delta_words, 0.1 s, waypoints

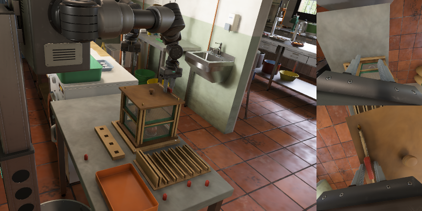R 117 512 1226, 0 100 0, -86 0 -50, 27. L -112 456 1419, 0 100 0, 98 0 19, 50. Base. Camera 762, 6 45 89, 99 -12 0

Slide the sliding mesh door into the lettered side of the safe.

R left 1 up 1 close 1 L tipaway 0 B500500500
